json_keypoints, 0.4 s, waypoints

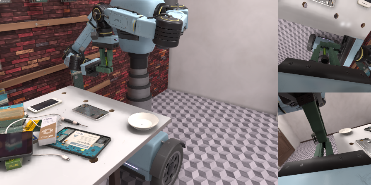R 324 69 119, -5 100 0, 100 5 -8, 8. L 328 62 151, -1 0 -100, 4 -100 0, 28. Camera 1041 752 427, -75 -54 -39, -58 81 0
{"right": {"points": [330.7, -50.6, 118.4, 310.4, 68.5, 119.9, 338.3, 70.0, 117.7]}, "left": {"points": [329.4, 61.3, 271.1, 329.4, 37.5, 151.0, 327.4, 85.7, 151.2]}}

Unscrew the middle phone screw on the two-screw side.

{"right": {"points": [330.1, -50.4, 118.8, 317.2, 69.1, 126.2, 331.0, 69.8, 111.7]}, "left": {"points": [314.6, 60.4, 281.2, 314.7, 36.6, 161.1, 312.7, 84.8, 161.2]}}
